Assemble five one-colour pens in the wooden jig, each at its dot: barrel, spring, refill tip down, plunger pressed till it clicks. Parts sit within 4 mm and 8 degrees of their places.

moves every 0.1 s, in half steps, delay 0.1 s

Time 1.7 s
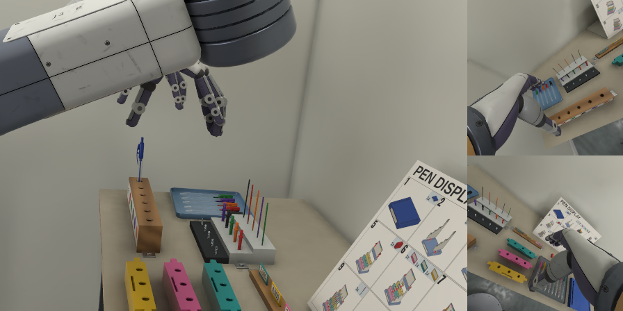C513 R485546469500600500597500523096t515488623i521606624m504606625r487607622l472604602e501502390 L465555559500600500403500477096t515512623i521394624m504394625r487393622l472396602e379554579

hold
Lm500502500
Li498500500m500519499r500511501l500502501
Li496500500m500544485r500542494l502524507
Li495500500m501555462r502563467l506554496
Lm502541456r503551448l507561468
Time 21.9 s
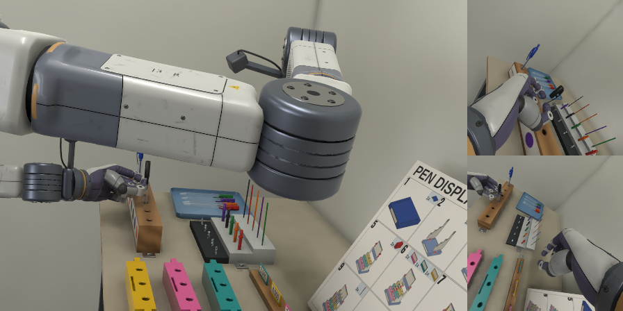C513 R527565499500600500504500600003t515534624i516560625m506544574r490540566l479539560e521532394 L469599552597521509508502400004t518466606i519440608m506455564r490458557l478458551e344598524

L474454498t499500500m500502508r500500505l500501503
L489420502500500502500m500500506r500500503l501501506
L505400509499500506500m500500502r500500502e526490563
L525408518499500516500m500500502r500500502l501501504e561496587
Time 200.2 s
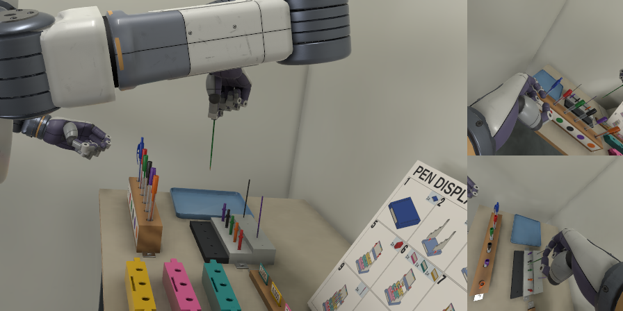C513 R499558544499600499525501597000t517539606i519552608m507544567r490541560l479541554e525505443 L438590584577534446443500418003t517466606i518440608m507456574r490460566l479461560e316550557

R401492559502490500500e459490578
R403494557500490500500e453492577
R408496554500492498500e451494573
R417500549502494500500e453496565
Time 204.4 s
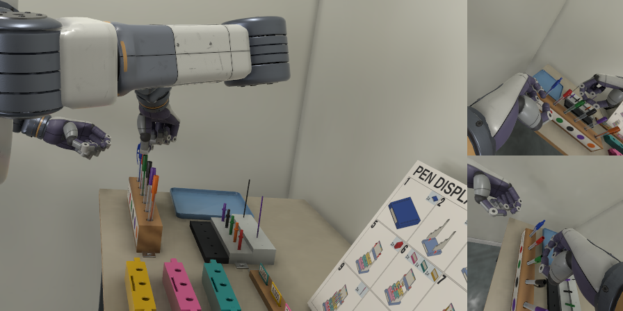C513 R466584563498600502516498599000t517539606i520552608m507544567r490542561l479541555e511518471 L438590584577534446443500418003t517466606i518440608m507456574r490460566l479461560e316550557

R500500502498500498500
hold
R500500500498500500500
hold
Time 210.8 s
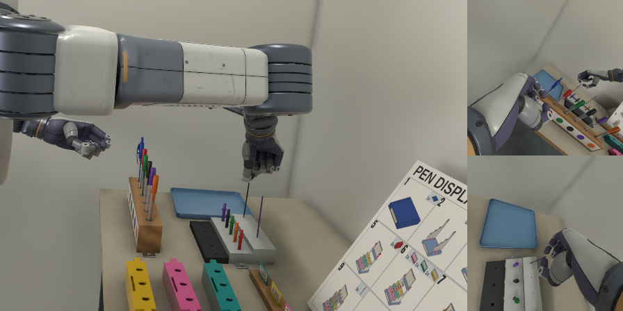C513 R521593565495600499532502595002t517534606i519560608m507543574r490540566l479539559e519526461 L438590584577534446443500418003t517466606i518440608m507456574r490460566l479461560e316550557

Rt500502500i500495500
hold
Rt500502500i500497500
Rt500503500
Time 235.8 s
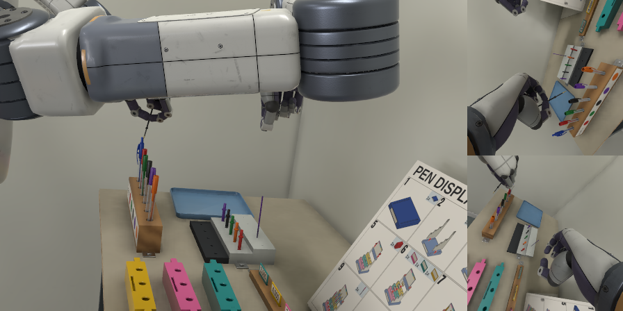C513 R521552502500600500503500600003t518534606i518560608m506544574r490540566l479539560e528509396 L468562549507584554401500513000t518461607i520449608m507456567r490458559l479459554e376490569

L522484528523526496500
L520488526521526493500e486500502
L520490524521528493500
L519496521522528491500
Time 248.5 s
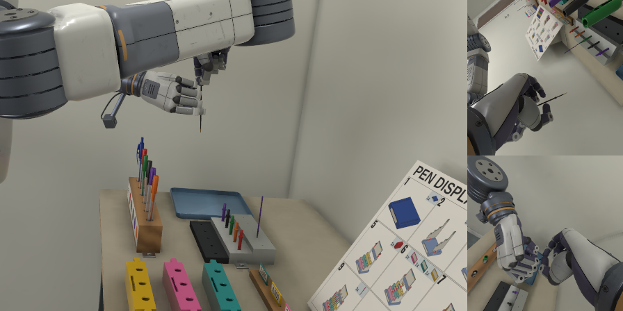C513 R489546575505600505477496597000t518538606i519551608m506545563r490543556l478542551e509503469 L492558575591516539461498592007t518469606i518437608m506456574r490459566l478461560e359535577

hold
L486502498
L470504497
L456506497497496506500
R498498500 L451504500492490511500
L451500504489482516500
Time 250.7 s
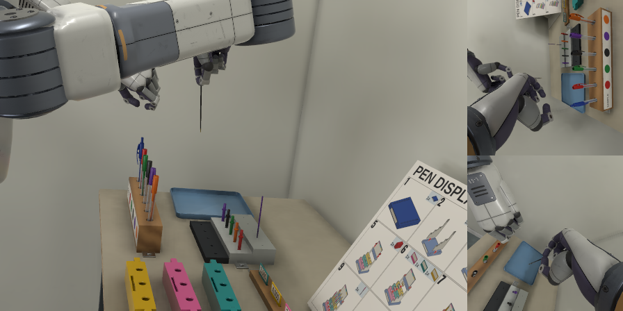C513 R489546574505600505477496597000t518538606i519551608m506545563r490543556l478542551e509503469 L459563582531578555413500550007t518469606i518437608m506456574r490459566l478461560e351486566

L480504511471474514500e484534513
L480506511470474511500e481544517
L480506511470474509500e479548517
L480506511470472509500e481546515
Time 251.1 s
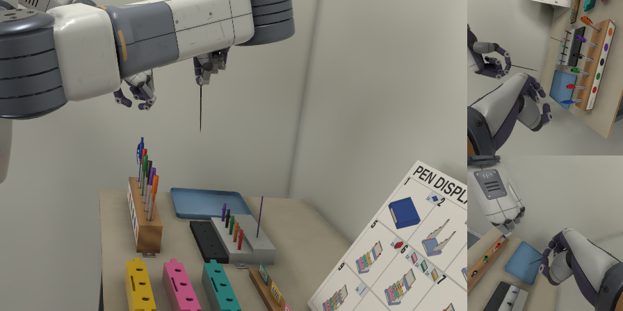C513 R489546574505600505477496597000t518538606i519551608m506545563r490543556l478542551e509503469 L454564583515589542406500533007t518469606i518437608m506456574r490459566l478461560e348492568

L478506511468472509500e482548513
L478506511468474507500e482548511
L478506513469474503500e481540507
L478506513469474503500e483528503
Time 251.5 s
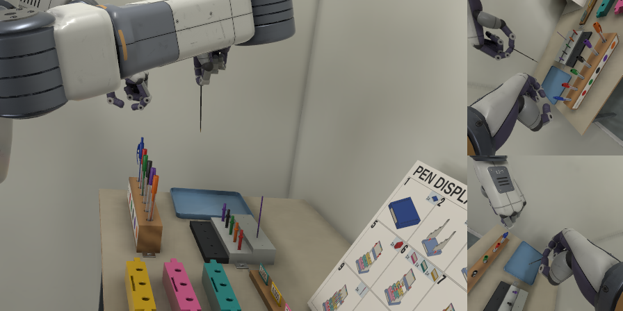C513 R489546574505600505477496597000t518538606i519551608m506545563r490543556l478542551e509503469 L449566585503597524401500515007t518469606i518437608m506456574r490459566l478461560e345501571

L478506513469474501500
L478506511469474501500
L478510511470474499500
L482512509468474497500
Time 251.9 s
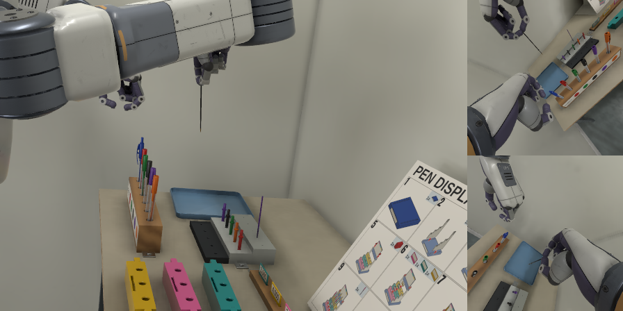C513 R489546574505600505477496597000t518538606i519551608m506545563r490543556l478542551e509503469 L445567586500600505400500499007t518469606i518437608m506456574r490459566l478461560e341506571

L485516508468474497500
L489520504468476495500
L491522503467476492500
L492524501467476490500
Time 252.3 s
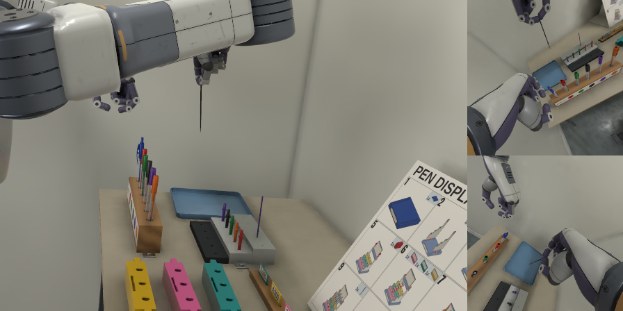C513 R489546575505600505477496597000t518538606i519551608m506545563r490543556l478542551e509503469 L442570587504598481402500479007t518469606i518437608m506456574r490459566l478461560e338510571

L494524501469476491500
L492526501469476489500
R496502497500502500500 L494526501470476487500
R490506488500508500500 L492526501470476487500
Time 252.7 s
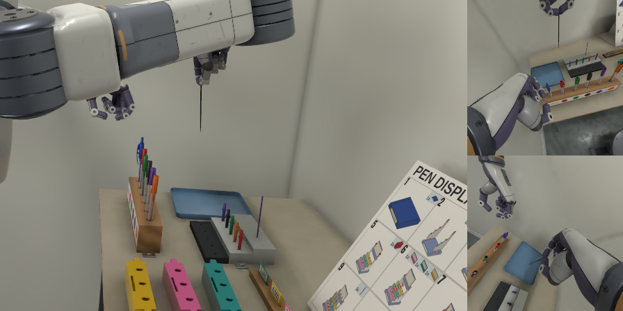C513 R489546575505600505477496597000t518538606i519551608m506545563r490543556l478542551e509503469 L441575586515591461407500463007t518469606i518437608m506456574r490459566l478461560e335515571

R481508479500516500500 L492524499470476485500e477520492
R474510471498522502500e501464480 L490526498470476483500
R471510467497526504500 L490526498473476481500
R469510466497528504500 L490528498473476481500
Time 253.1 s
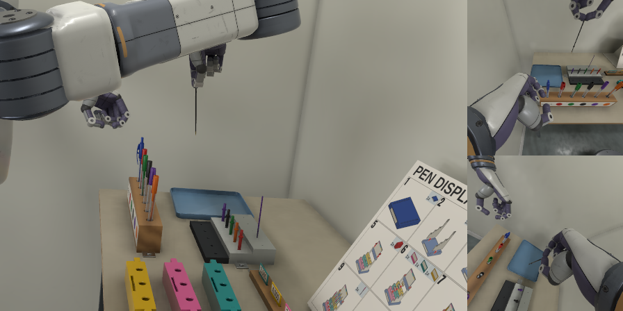C513 R487548572505600504484496599000t518538606i519551608m506545563r490543556l478542551e510499466 L440579586529581449413500450007t518469606i518437608m506456574r490459566l478461560e330520570

R469512466497528504500 L490528496473476481500
R469512466497526504500e497482493 L492528497475476480500e470548485
R471512469499526504500e489468490 L492526497477476478500e470552483
R474512471499524504500e485466493 L490524496479478480500e473548481
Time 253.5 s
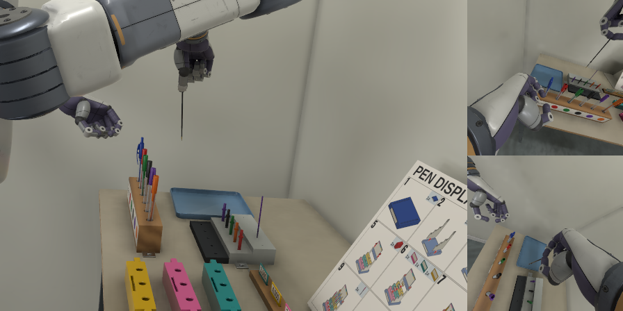C513 R480550564503600502505498600000t518538606i519551608m506545563r490543556l478542551e510492463 L439584585551563441424500435007t518469606i518437608m506456574r490459566l478461560e325528567

R474508473498522502500 L492520497481480481500e477542482
R476510474498516502500 L495520495485484483500e481552481
R480512476500512502500 L497518495486486486500e481554479
R481514479500508502500 L496516497488488488500e482554477
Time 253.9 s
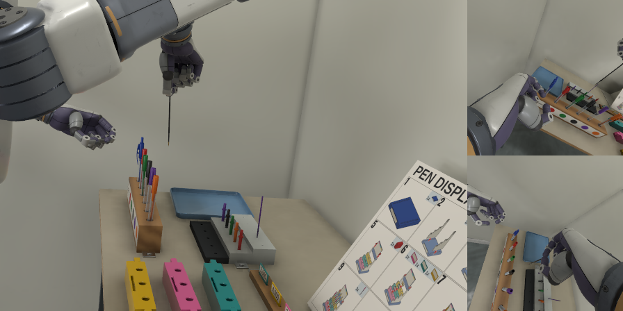C513 R475552558502600501520499598000t518538606i519551608m506545563r490543556l478542551e507486461 L438588584566547442434500425007t518469606i518437608m506456574r490459566l478461560e320537564

R481514479500508502500 L496514497490488486500e482552475
R479514478 L496512497492490488500e486550475
R481516479 L496510497491490490500e489542478
R488512486498500500500 L498506500495494493500
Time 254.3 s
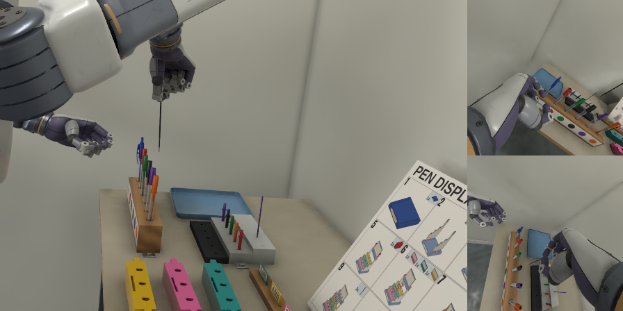C513 R471555554500600501525499597000t518538606i519551608m506545563r490543556l478542551e506485461 L438590584574537444440500420007t518469606i518437608m506456574r490459566l478461560e317548559

R495506493
hold
hold
hold
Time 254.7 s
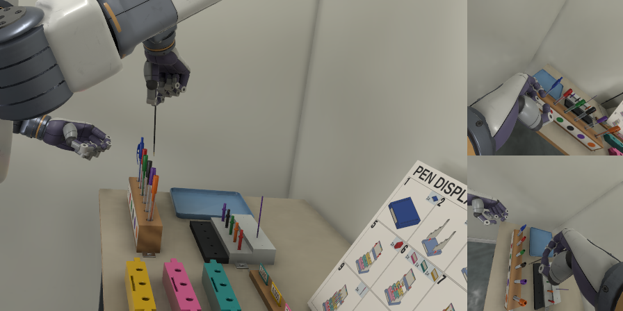C513 R469557552501600500525500597000t518538606i519551608m506545563r490543556l478542551e506484461 L437591584577534446442500418007t518469606i518437608m506456574r490459566l478461560e316551557

R502502502500500502500
R501506504497500506500
R503506507497500508500
R501506508497500508500
R501506508497500508500
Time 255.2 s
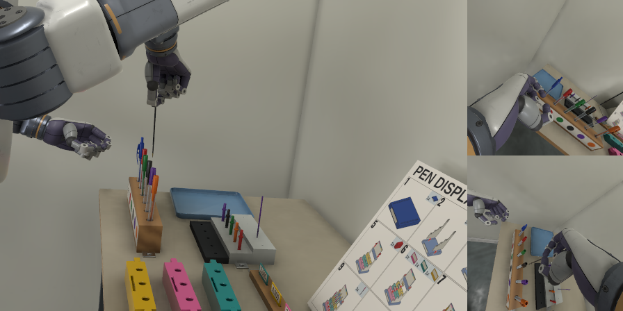C513 R469557553498600499525501597000t518538606i519551608m506545563r490543556l478542551e507486461 L437591584577534446442500418007t518469606i518437608m506456574r490459566l478461560e316551557

R499506506497500506500
R501502504497500504500
hold
R500500500
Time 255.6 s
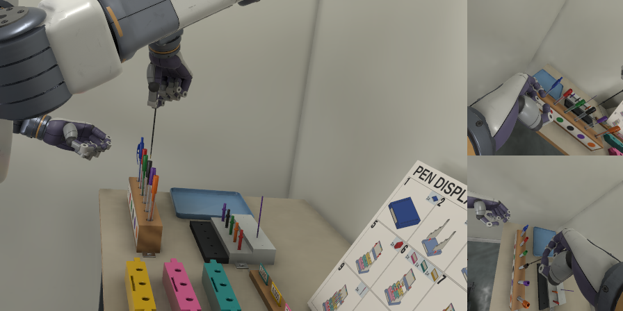C513 R469558554494600497525505597000t518538606i519551608m506545563r490543556l478542551e508488462 L437591584577534446442500418007t518469606i518437608m506456574r490459566l478461560e316551557

hold
hold
hold
R500510500
R500520500
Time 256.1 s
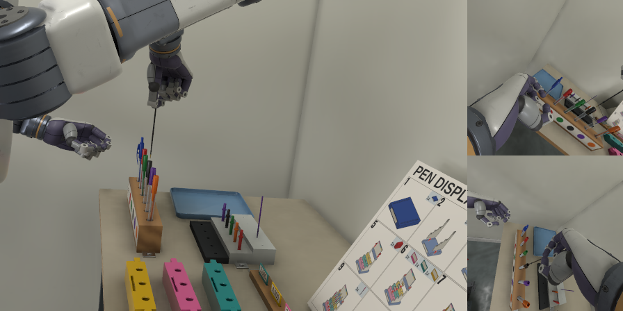C513 R469558554493600497525505597000t518538606i519551608m506545563r490543556l478542551e508488462 L437591584577534446442500418007t518469606i518437608m506456574r490459566l478461560e316551557

R500530498
R500534498
R500532498
R500528500
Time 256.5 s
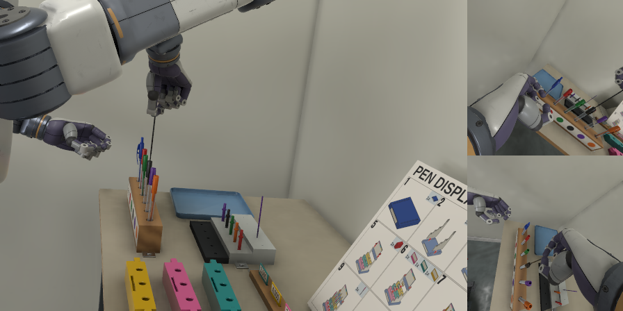C513 R469563554493600497525505597000t518538606i519551608m506545563r490543556l478542551e508490463 L437591584577534446442500418007t518469606i518437608m506456574r490459566l478461560e316551557

R500526500e499506506
R500530500
R500540498
R498552498
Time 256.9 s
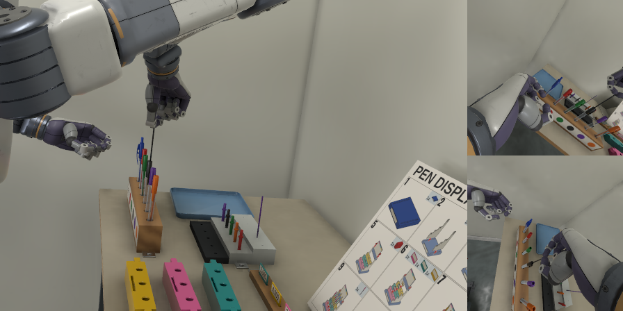C513 R469569554493600497525505597000t518538606i519551608m506545563r490543556l478542551e508492464 L437591584577534446442500418007t518469606i518437608m506456574r490459566l478461560e316551557

R498558498
R500556498
R500548498e511542508
R500536498e512540504
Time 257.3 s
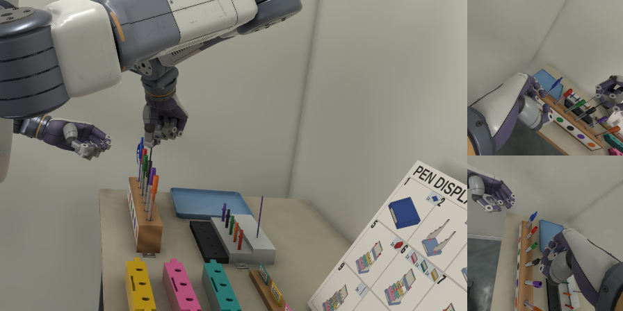C513 R469578553493600496525505597000t518538606i519551608m506545563r490543556l478542551e509498467 L437591584577534446442500418007t518469606i518437608m506456574r490459566l478461560e316551557

R500520500e508526501
hold
hold
hold
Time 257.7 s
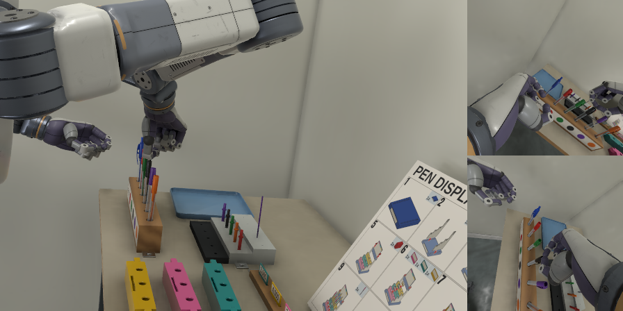C513 R469585553493600497525505597000t518538606i519551608m506545563r490543556l478542551e511504467 L438591584577534446442500418007t518469606i518437608m506456574r490459566l478461560e316551557

hold
hold
hold
R500500498500498500500
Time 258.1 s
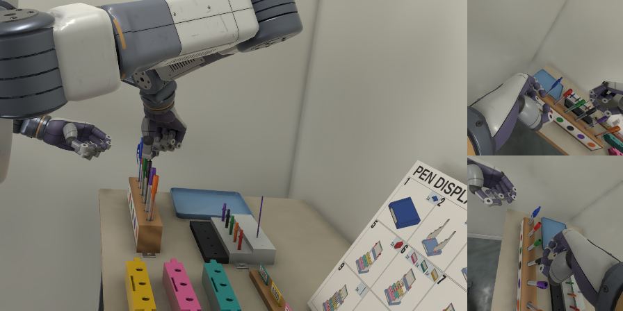C513 R469585553493600497525505597000t518538606i519551608m506545563r490543556l478542551e511504467 L437591584577534446442500418007t518469606i518437608m506456574r490459566l478461560e316551557

hold
hold
hold
R500502500
R500506500
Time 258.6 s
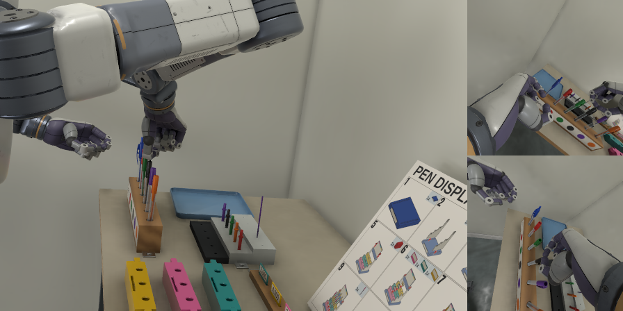C513 R469585553493600497524505597000t518538606i519551608m506545563r490543556l478542551e511504467 L437591584577534446442500418007t518469606i518437608m506456574r490459566l478461560e316551557

R500508500
R500506500
R500504500
hold
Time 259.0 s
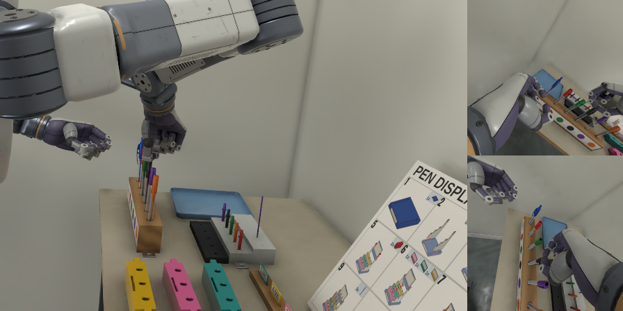C513 R469586553493600497524505597000t518538606i519551608m506545563r490543556l478542551e511505467 L437591584577534446442500418007t518469606i518437608m506456574r490459566l478461560e316551557

hold
hold
hold
hold
